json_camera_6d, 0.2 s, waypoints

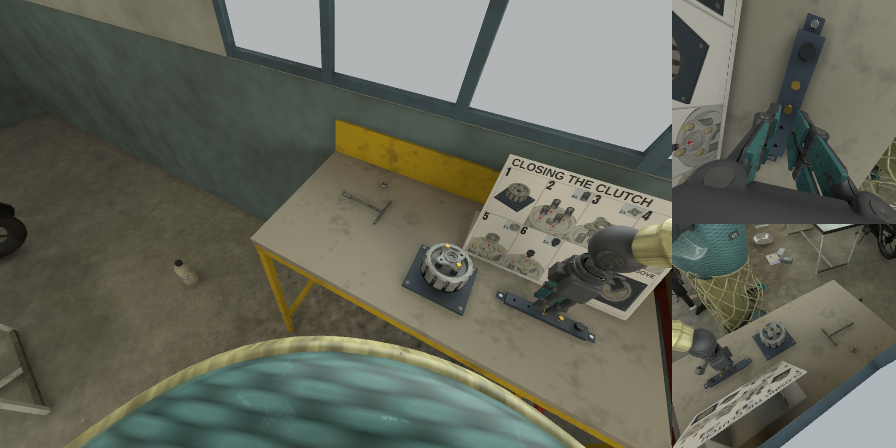R 522 192 706, 0 63 78, -51 67 -54, 20. Base. Camera 728, 0 -63 -77
{"arm": {"position": [0.522, 0.192, 0.706], "rotation": [0.860, 0.394, -0.324, -0.510, 0.668, -0.542], "gripper": 0.020}, "base": [0.000, 0.000, 0.000]}

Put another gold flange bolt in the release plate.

{"arm": {"position": [0.521, 0.200, 0.714], "rotation": [0.860, 0.391, -0.327, -0.510, 0.663, -0.548], "gripper": 0.020}, "base": [0.000, 0.000, 0.000]}
